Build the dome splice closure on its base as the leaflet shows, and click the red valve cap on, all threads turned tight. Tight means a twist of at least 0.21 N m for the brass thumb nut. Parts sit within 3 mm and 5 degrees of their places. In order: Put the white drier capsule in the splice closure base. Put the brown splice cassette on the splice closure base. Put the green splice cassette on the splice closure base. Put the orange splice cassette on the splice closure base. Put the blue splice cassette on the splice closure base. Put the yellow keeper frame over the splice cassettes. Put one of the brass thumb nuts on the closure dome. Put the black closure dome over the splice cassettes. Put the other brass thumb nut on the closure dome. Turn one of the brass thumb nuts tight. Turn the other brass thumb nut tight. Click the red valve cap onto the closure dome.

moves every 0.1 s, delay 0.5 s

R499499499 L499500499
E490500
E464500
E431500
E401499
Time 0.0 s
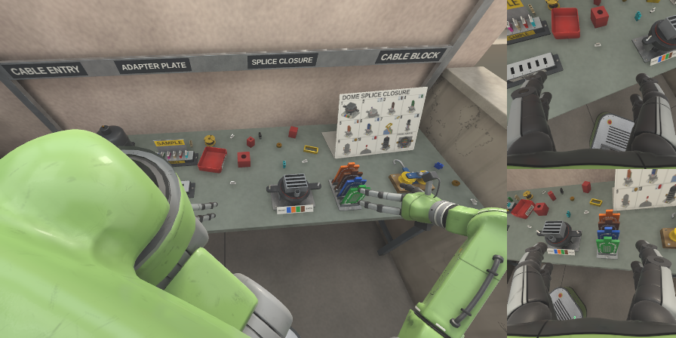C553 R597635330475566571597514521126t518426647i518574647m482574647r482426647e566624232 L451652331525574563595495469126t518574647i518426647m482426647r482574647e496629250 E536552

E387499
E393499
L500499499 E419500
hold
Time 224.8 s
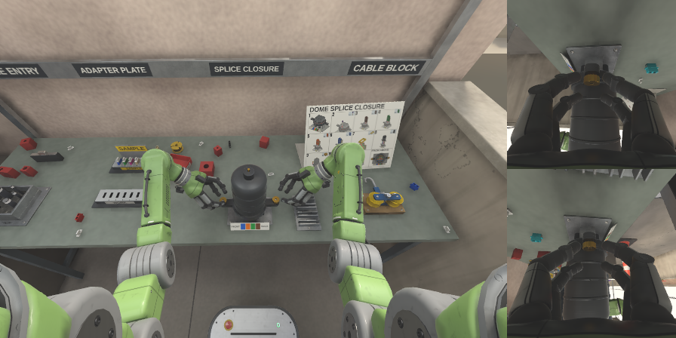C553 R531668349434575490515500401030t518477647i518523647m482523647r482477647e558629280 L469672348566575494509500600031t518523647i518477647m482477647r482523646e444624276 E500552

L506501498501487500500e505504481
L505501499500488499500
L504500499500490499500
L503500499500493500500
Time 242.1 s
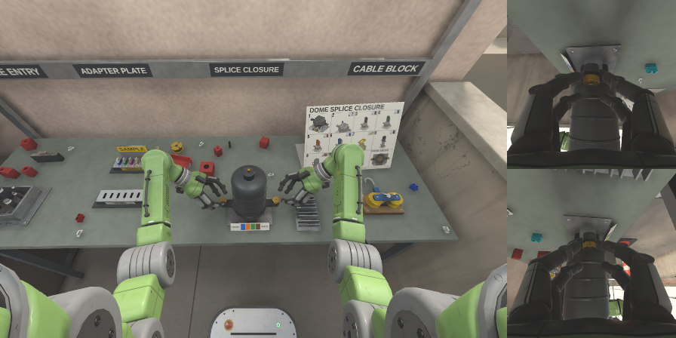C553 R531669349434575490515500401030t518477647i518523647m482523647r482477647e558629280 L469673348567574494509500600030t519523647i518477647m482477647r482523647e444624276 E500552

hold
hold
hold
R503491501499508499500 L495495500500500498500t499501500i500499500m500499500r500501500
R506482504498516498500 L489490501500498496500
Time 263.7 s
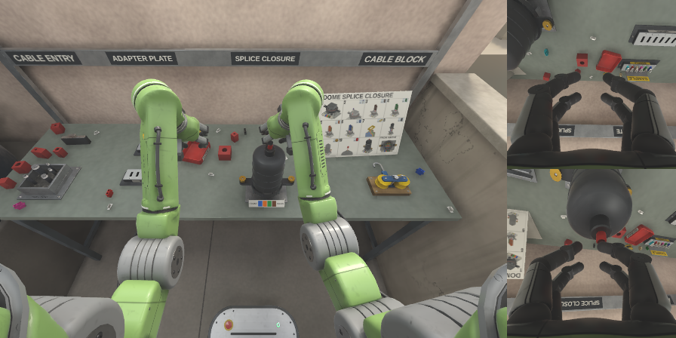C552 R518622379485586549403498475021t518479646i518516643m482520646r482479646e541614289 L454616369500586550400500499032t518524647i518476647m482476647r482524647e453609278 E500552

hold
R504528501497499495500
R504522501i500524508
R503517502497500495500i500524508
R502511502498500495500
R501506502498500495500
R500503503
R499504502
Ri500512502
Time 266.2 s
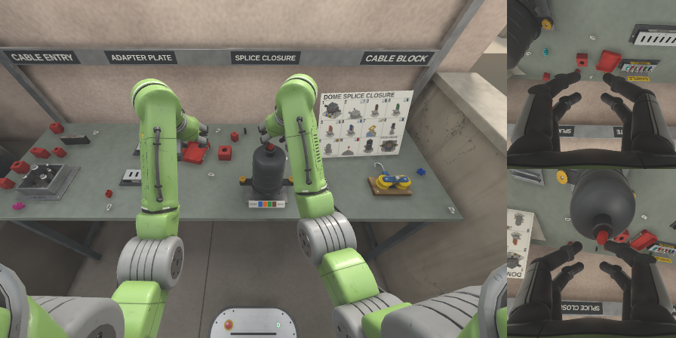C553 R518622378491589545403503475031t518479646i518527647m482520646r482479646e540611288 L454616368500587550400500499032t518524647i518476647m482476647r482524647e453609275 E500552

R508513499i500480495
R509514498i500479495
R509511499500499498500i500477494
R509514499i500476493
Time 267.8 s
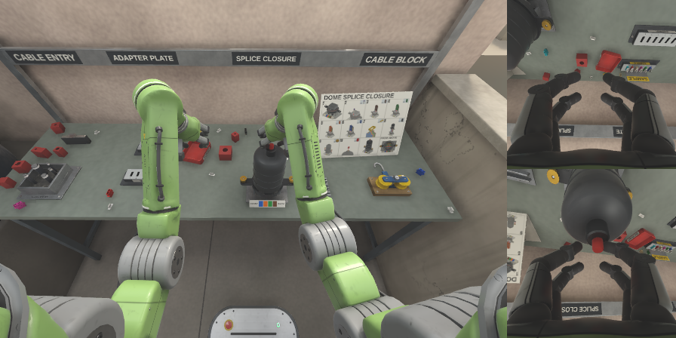C552 R518626379487587547403499475026t518479646i518522644m482520646r482479646e542615288 L454616369500587550400500499032t518524647i518476647m482476647r482524647e454609278 E500552

Ri500477498
hold
Ri500477498
Ri500477498
Ri500477498
hold
Ri500478498
hold
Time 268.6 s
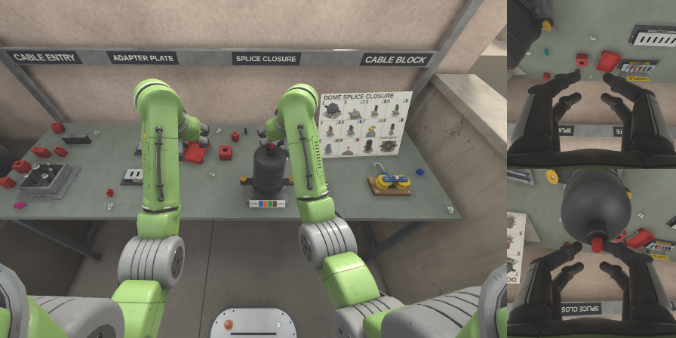C552 R518626379486587547403499475025t518479646i518521646m482520646r482479646e542615289 L455616369500586550400500499032t518524647i518476647m482476647r482524647e455609278 E500552

hold
hold
hold
R514533500i500479498
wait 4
R513530501i500480498
R511526501
R509521501498499493500
R507515501498499493500
R506509501499499493500i500481498
R507504501i500482497
R510499501
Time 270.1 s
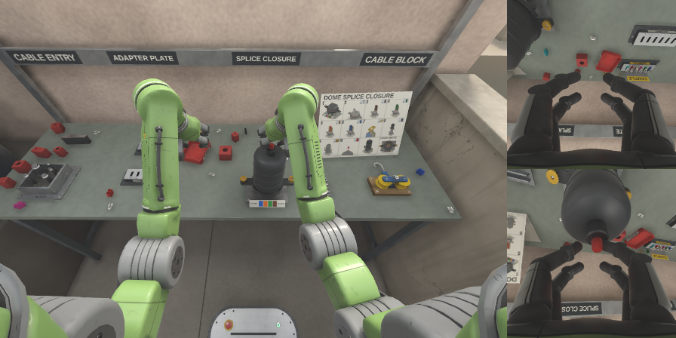C552 R518626379487587547403499475025t518479646i518521646m482520646r482479646e542615289 L455616369500586550400500499032t518524647i518476647m482476647r482524647e455609278 E500552

R514495500i500482495
R514493499i500480493
R513493498i500478491
R511496496i500476490
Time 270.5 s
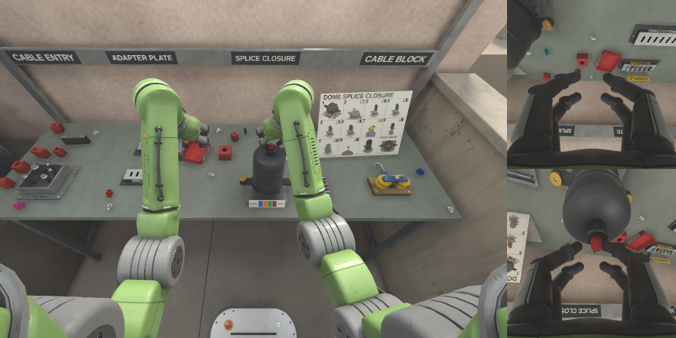C553 R517625379490589545403502474024t518479646i518520648m482520646r482479646e540613289 L454616369500587550400500499032t518524647i518476647m482476647r482524647e454609277 E500552

Ri500474489
Ri500472488
Ri500471487
R509499497i500471486
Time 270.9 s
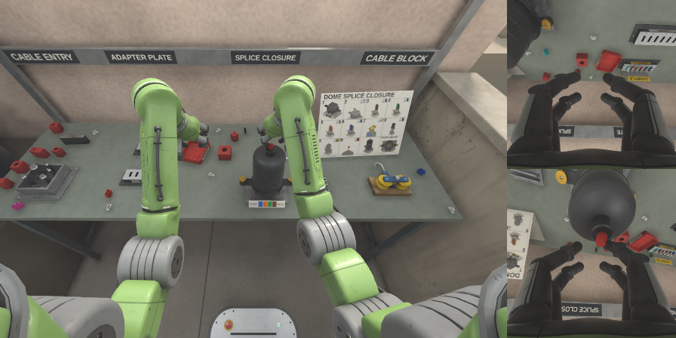C553 R518623378491589545403504474030t518479646i518525651m482520646r482479646e540611288 L454616368500587550400500499032t518524647i518476647m482476647r482524647e454609275 E500552

R509501497i500470485
R509504497i500470485
R510506496i500469485
R510507496
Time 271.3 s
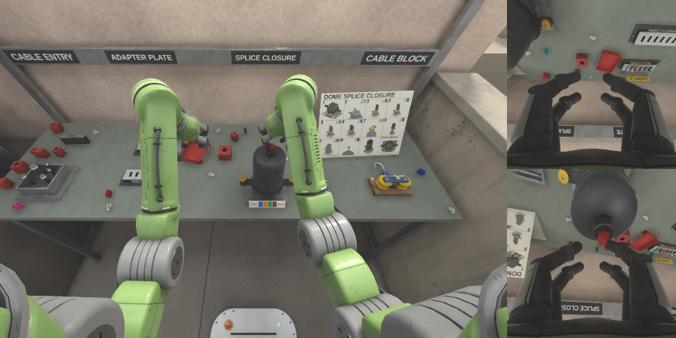C553 R519622378492589546403504474032t518479646i518528650m482520646r482479646e540611287 L454616368500587550400500499032t518524647i518476647m482476647r482524647e454609275 E500552

R511509496i500469486
R512511496i500469486
R513512496
R514514496i500469487
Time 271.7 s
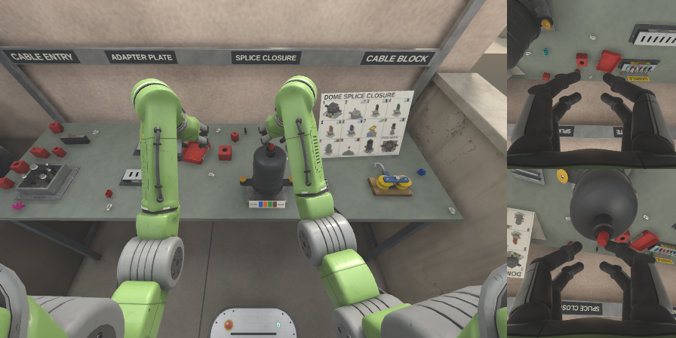C553 R519623378492588546403504475031t518479646i518526647m482520646r482479646e540612287 L454616368500587550400500499032t518524647i518476647m482476647r482524647e454609275 E500552

R514515497i500468487
R515515498i500467487
R515518498i500466487
R515521499i500466488
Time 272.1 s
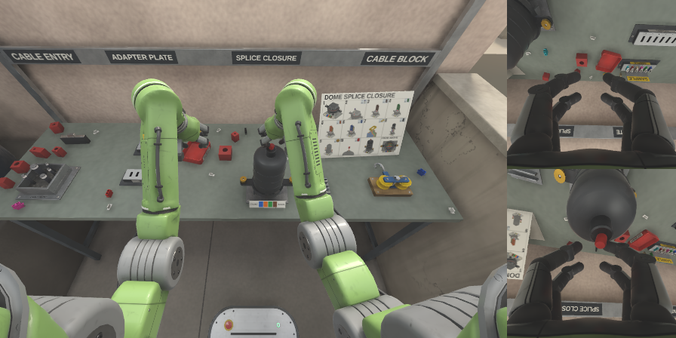C553 R519624378491588546403503475028t518479646i518524645m482520646r482479646e541613287 L454616368500587550400500499032t518524647i518476647m482476647r482524647e455609275 E500552

R516523499i500466488
R517525499i500466489
R517527499i500466490
R517528499i500466491
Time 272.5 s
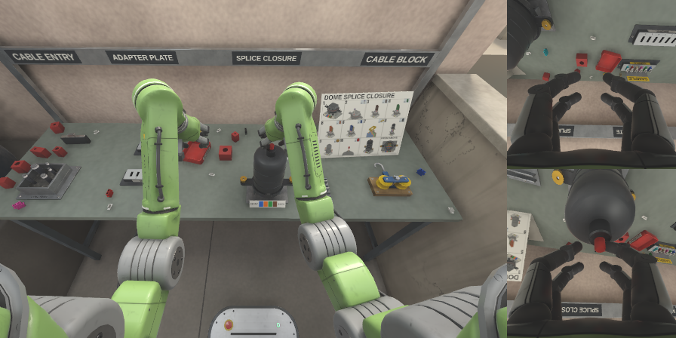C553 R519626378490588547403502475029t518479646i518524645m482520646r482479646e542614287 L455616368500587550400500499032t518524647i518476647m482476647r482524647e455609276 E500552

R518529499i500467492
R518530499i500468493
Ri500469493
R517531500i500469494
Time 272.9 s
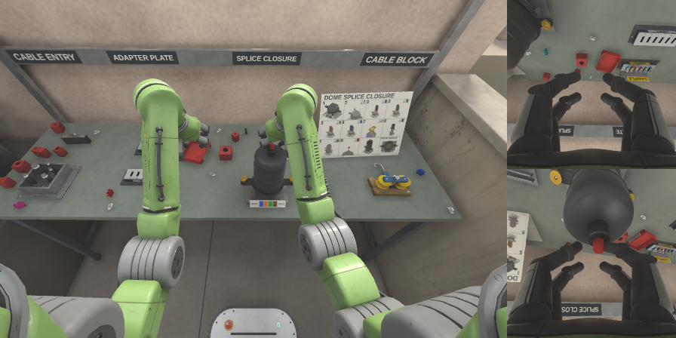C552 R519626379489588547403501475027t518479646i518523643m482520646r482479646e542615288 L455616369500587550400500499032t518524647i518476647m482476647r482524647e455609277 E500552

Ri500469495
Ri500470495
Ri500470496
Ri500471496
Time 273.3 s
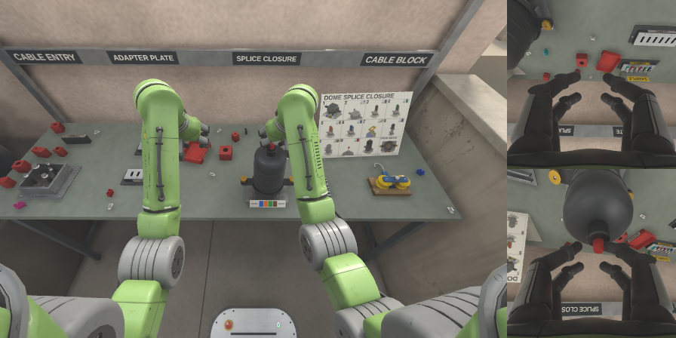C552 R519626379488587547403500475027t518479646i518523644m482520646r482479646e543615288 L455616369500587550400500499032t518524647i518476647m482476647r482524647e455609278 E500552

R517531500
Ri500471496
Ri500471496
Ri500471496
hold
R516531500
hold
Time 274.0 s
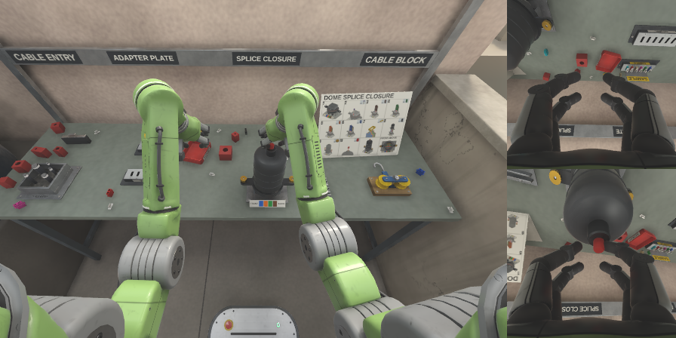C552 R519626379488587547403500475028t518479646i518523646m482520646r482479646e543614289 L455616369500586550400500499032t518524647i518476647m482476647r482524647e455609278 E500552

hold
hold
R516532501
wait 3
Ri500471495
hold
hold
R511528500
R506523500
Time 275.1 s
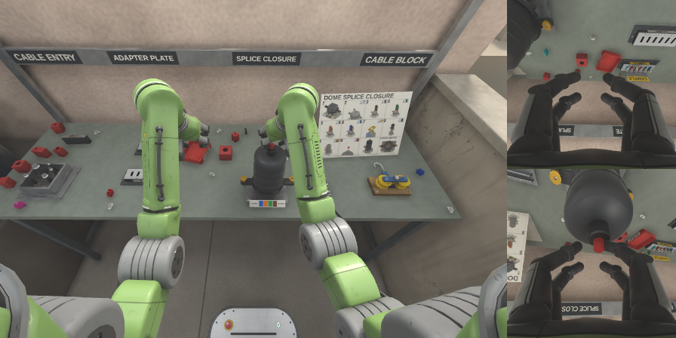C552 R519626379488587547403500475028t518479646i518523646m482520646r482479646e543614289 L455616369500586550400500499032t518524647i518476647m482476647r482524647e455609278 E500552

R503520501
R502515501i500476495
R504510501i500480495
R506505502i500483496
R508500502i500486496
R508495502i500487496
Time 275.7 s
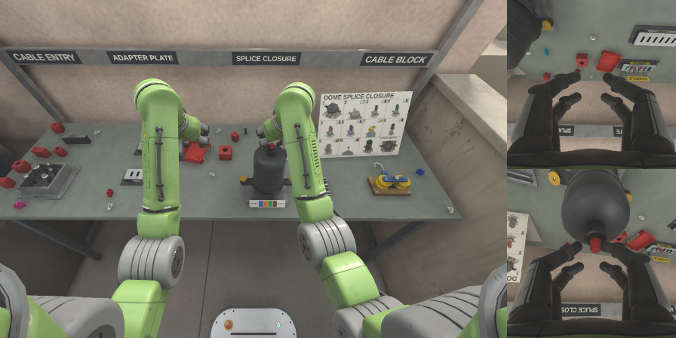C552 R517626379489588546403501475022t518479646i518517646m482520646r482479646e541614288 L455616369500587550400500500032t518524647i518476647m482476647r482524647e455609278 E500552

R509492501i500487495
R509491499i500487494
Ri500488494
R506497497i500488494
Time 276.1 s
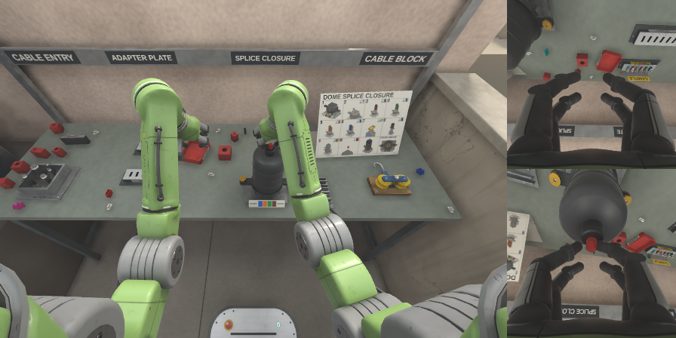C553 R515625378491589545403504474018t518479646i518514647m482520646r482479646e539612288 L454616369500587550400500499032t518524647i518476647m482476647r482524647e454609277 E500552

Ri500488493
Ri500489493
hold
Ri500500499
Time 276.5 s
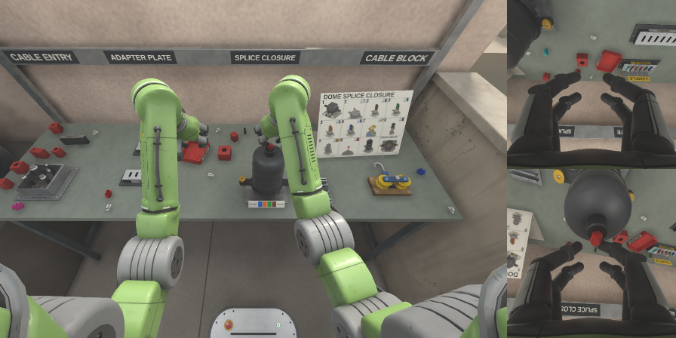C553 R516623378492589545404504474022t518480646i518517648m482520646r482479646e538611288 L454616368500587550400500499032t518524647i518476647m482476647r482524647e453609275 E500552

Ri500510503
Ri500512504
Ri500510503
Ri500506502
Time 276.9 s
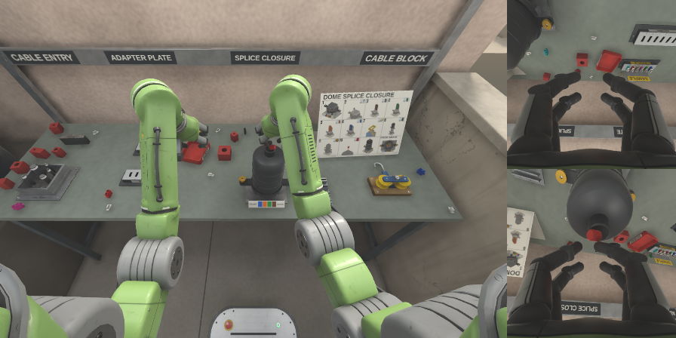C553 R516622378493589545404505474014t518480646i518509643m482520646r482479646e538611288 L454616368500587550400500499032t518524647i518476647m482476647r482524647e453609275 E500552

hold
R501499498
hold
hold
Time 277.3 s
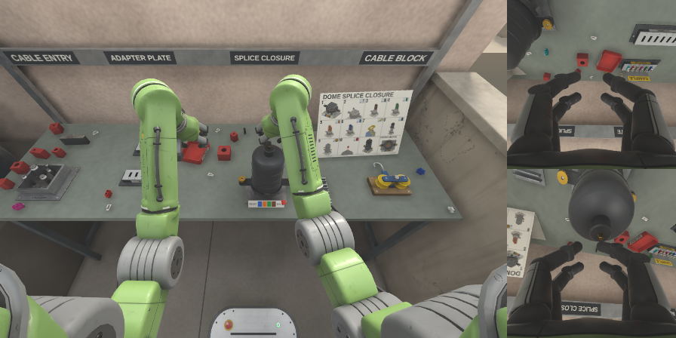C553 R516622378493589545404505474022t518480646i518517645m482520646r482479646e538611288 L453616368500587550400500499032t518524647i518476647m482476647r482524647e452609276 E500552

hold
hold
hold
hold
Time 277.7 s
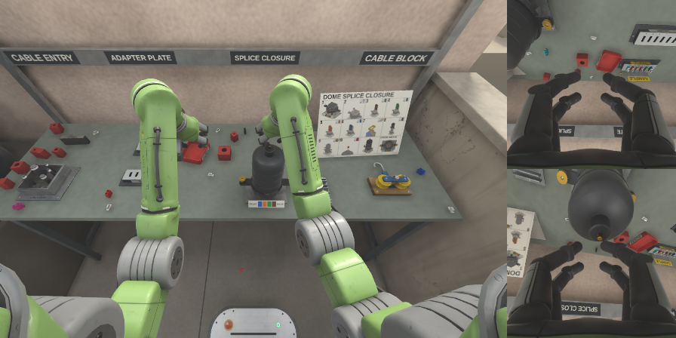C553 R516622378493589545404505474025t518480646i518521646m482520646r482479646e538611288 L453616368500587550400500499032t518524647i518476647m482476647r482524647e452609276 E500552

hold
hold
hold
hold
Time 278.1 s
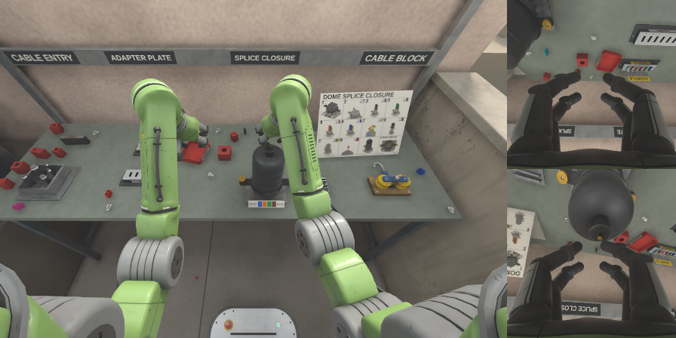C553 R516622378493589545404505474025t518480646i518521646m482520646r482479646e538611288 L453616368500587550400500499032t518524647i518476647m482476647r482524647e452609276 E500552

hold
R500493499t500497500i500502500m500503500r500498500 L500499483494500500500t500499500i500501500m500501500r500499500
R502486498 L500500467487500500500e500489494
R509481491499502500500t500498500e500493502 L500500460485500500500e500486491
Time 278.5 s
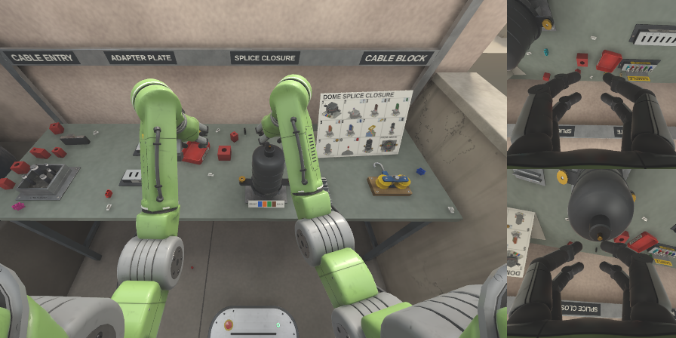C553 R516622378493589545404505474025t518480646i518521646m482520646r482479646e538611288 L453616368500587550400500499032t518524647i518476647m482476647r482524647e452609276 E500552

R517483484497504500500 L501499462486500500500
R527490477495506501500e503495500 L501500475490500500500e500489494
R535497472494508501500
R540501471494509501500
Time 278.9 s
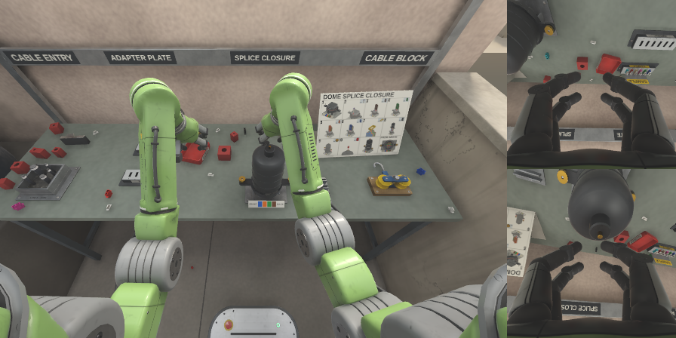C553 R516621378493589545404505474028t518478646i518522646m482522646r482478646e538610288 L453616363500589545400500499031t518523647i518476647m482476647r482523647e452608274 E500552

R539501470494509501500
R539501469493509500500
R537501469493509500500
R531500473494507500500
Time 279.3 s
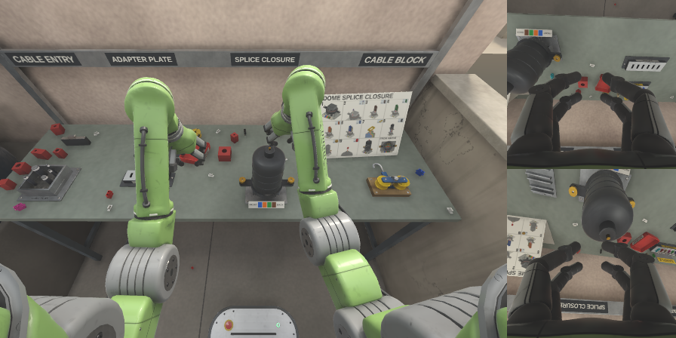C553 R525616371495591541402504480030t518477646i518523646m482523646r482477646e540609288 L454618351500595530400500499030t518523647i518477647m482477647r482523647e453604271 E500552

R523501480496505500500
R513501489497503500500 L500500499
hold
hold
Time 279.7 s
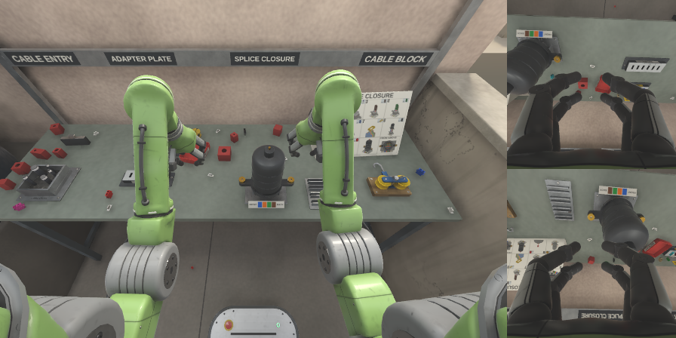C553 R541617358499594534400501493030t518477646i518523646m482523646r482477646e546607278 L453618351500596529400500499030t518523647i518477647m482477647r482523647e452604271 E500552

hold
hold
hold
L500499497
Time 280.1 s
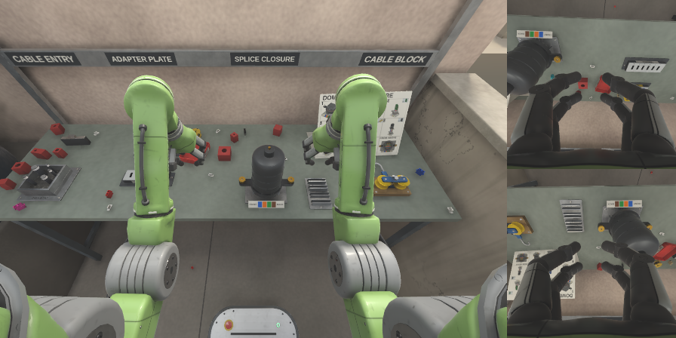C553 R550617352500596529400501499030t518477646i518523646m482523646r482477646e550604272 L453618351500596529400500499030t518523647i518477647m482477647r482523647e452604271 E500552

L499498497
hold
hold
R499499499
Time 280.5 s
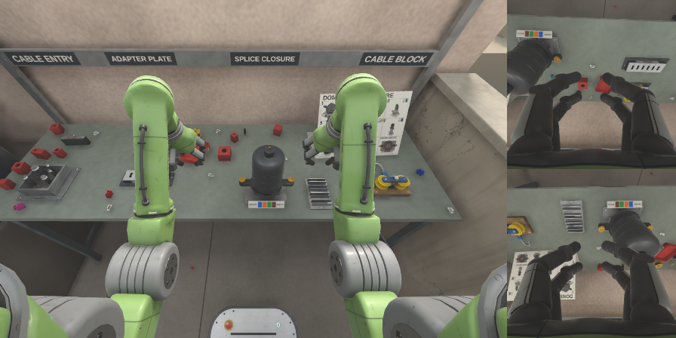C553 R550617351501596529400501499030t518477646i518523646m482523646r482477646e550604272 L453618351500596529400500499030t518523647i518477647m482477647r482523647e452604271 E500552

hold
R500499499 B498502500
B494507500
B486515500
B478524499
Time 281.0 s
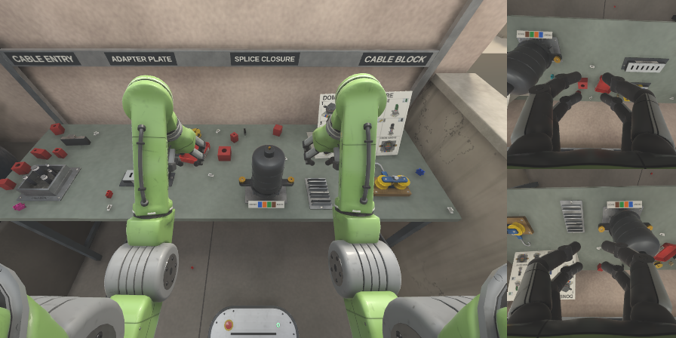C553 R550617352501596529400501499030t518477646i518523646m482523646r482477646e550604272 L453617351500596529400500499030t518523647i518477647m482477647r482523647e452604271 E500552

B470533499
B464540499
B459545499
B457547498
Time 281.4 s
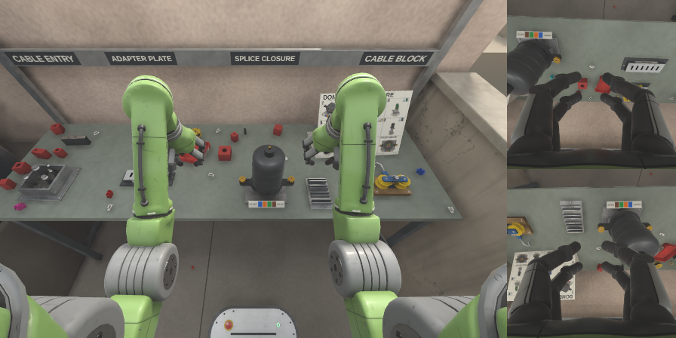C553 R549617351500596529400501499030t518477646i518523646m482523646r482477646e549604271 L453617351499596529400500499030t518523647i518477647m482477647r482523647e451603270 E500552

B456549498
B456549498
B457547498
B461543499
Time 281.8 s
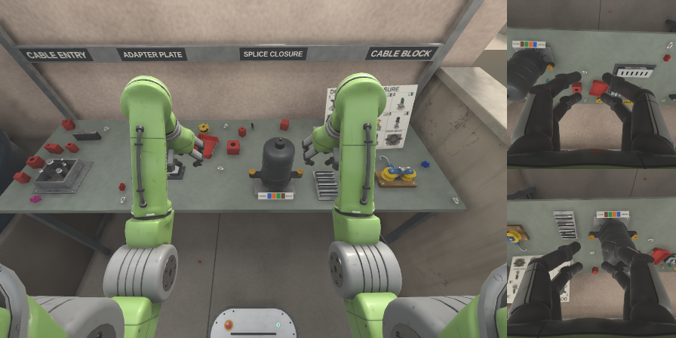C553 R549617351500596529400501499030t518477646i518523646m482523646r482477646e548603271 L452617350499596529400500499030t518523647i518477647m482477647r482523647e451603269 E500552

B466538499
B472531499
B479523499
B487514500
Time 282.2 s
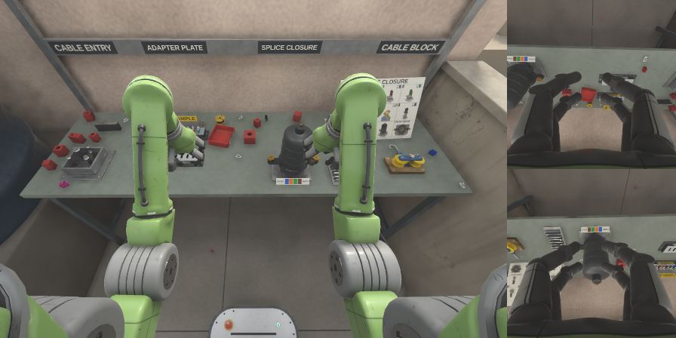C553 R549617352501596529400501499030t518477646i518523646m482523646r482477646e550604272 L453617351500596529400500499030t518523647i518477647m482477647r482523647e452603271 E500552

hold
hold
hold
hold
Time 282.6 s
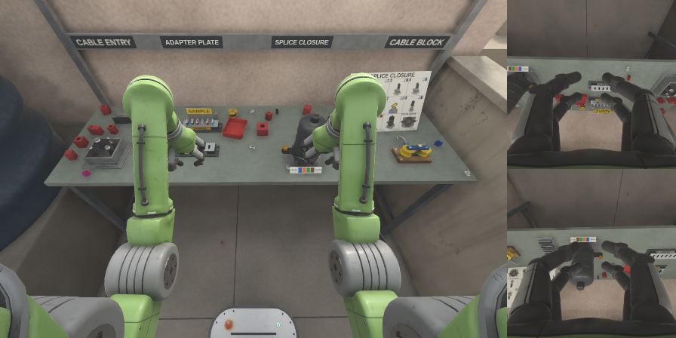C552 R550617352501596529400501499030t518477646i518523646m482523646r482477646e551604274 L454617352500596530400500499030t518523647i518477647m482477647r482523647e454604272 E500552

hold
hold
hold
hold
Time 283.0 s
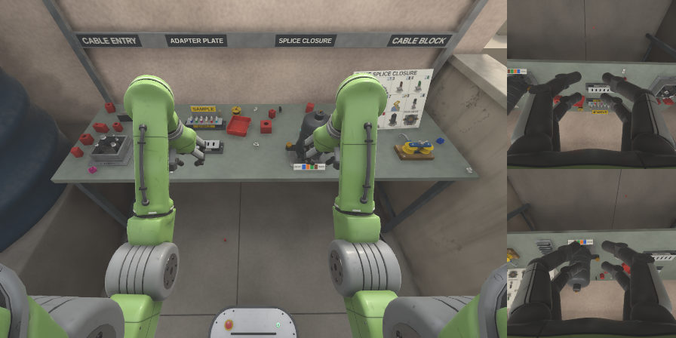C553 R550617352501596529400501499030t518477646i518523646m482523646r482477646e551604273 L454617351500596530400500499030t518523647i518477647m482477647r482523647e453604272 E500552

hold
hold
hold
R500500498 L500500498
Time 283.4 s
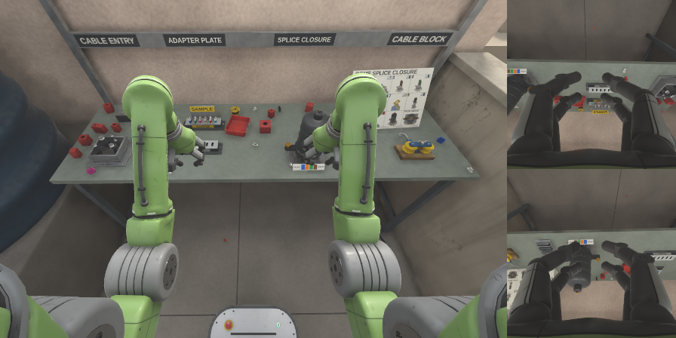C553 R549617351501596529400501499030t518477646i518523646m482523646r482477646e550604272 L453617351500596529400500499030t518523647i518477647m482477647r482523647e452603270 E500552

R499502498e500504501 L499502498e500504501
R499506498e500507501 L499506498e500507501
R500510499e500510501 L500510499e500511501
R500513499e500514501 L500514499e500514501
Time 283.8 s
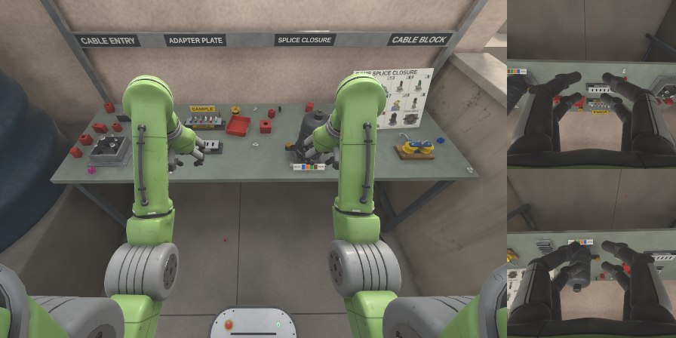C553 R549617352501596529400501499030t518477646i518523646m482523646r482477646e550604272 L453617351500596529400500499030t518523647i518477647m482477647r482523647e452604271 E500552

R501517499e500517501 L501517499e500517501
R500519499e500520501 L500519499e500519501
R500522499e500523501 L500522499e500522500
R500525499e500525501 L500525499e500525500
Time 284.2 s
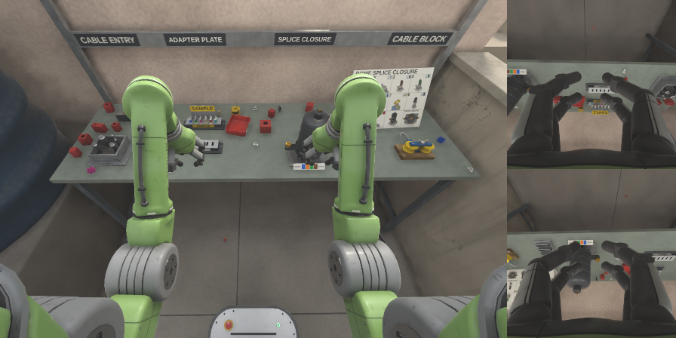C553 R549617352501596529400501499030t518477646i518523646m482523646r482477646e550604272 L453618351500596529400500499030t518523647i518477647m482477647r482523647e452604271 E500552

R500527499e500527500 L500527499e500527500
R500525499e500525500 L500525499e500526501
R500523499e500524501 L500523498e500524501
R500521498e500522501 L500520498e500522501
